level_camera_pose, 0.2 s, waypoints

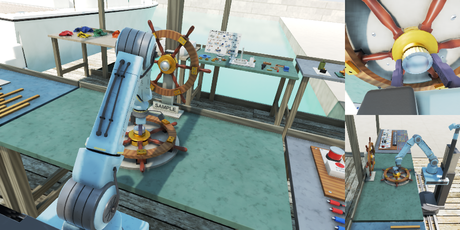R -101 575 875, 0 100 -1, -20 1 98, 53. Base. Camera 651, 4 48 88, 100 -8 0
R475644469500600499480501598053 B500500500

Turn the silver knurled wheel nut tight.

R471644469500600499527501596044
